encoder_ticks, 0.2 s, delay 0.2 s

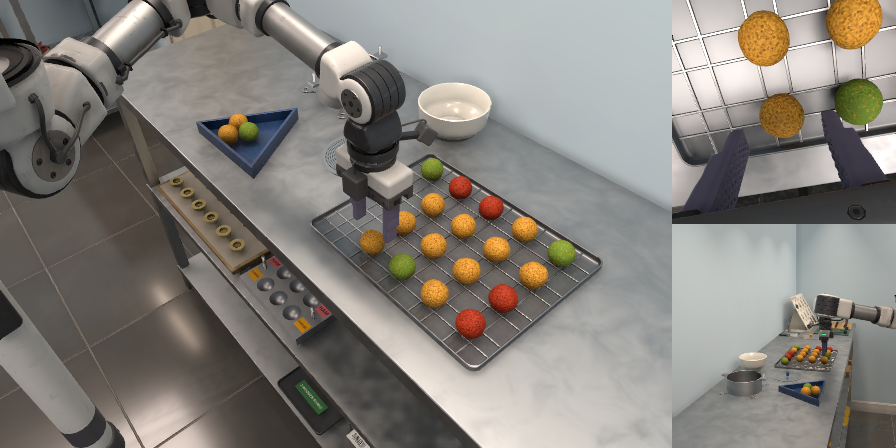R joints -21 102 96 119 82 79 91, 579 -262 909, 1 0 -100, -13 -99 -1, 57. Torso joints 643. Base. Camera 116 -661 1495, 50 52 -69, 68 -73 -6
1811,3212,3140,3397,2984,2951,3086,57,643,0,0,2048

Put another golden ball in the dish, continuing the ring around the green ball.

1810,3207,3147,3400,2993,2944,3084,57,643,0,0,2048
